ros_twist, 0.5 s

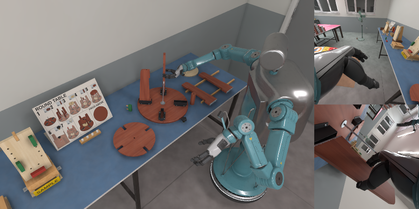R 667 -358 191, 100 1 0, -1 99 10, 60, tips 14 9 125, 21 84 126, 4 84 125. L 498 450 377, 63 -23 -74, -34 -94 0, 83, tips 15 2 125, 22 -96 125, 4 -96 126. Base. Camera 649 1036 1216, 4 -72 -70, -100 -6 2

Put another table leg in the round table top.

right_twist: {linear: {x: 0.002, y: -0.004, z: -0.019}, angular: {x: 0.00, y: 0.00, z: 0.00}}
right_gripper: {position: 0.045}
right_thumb: {thumb_x: 0.003, thumb_y: 0.000, thumb_z: -0.002}
right_index: {index_x: 0.000, index_y: 0.000, index_z: 0.000}
right_middle: {middle_x: 0.000, middle_y: 0.000, middle_z: 0.000}
left_twist: {linear: {x: 0.000, y: 0.000, z: 0.000}, angular: {x: 0.00, y: 0.00, z: 0.00}}
left_gripper: {position: 0.083}
left_thumb: {thumb_x: 0.000, thumb_y: 0.000, thumb_z: 0.000}
left_index: {index_x: 0.000, index_y: 0.000, index_z: 0.000}
left_middle: {middle_x: 0.000, middle_y: 0.000, middle_z: 0.000}
cmd_vel: {linear: {x: 0.000, y: 0.000}, angular: {z: 0.000}}
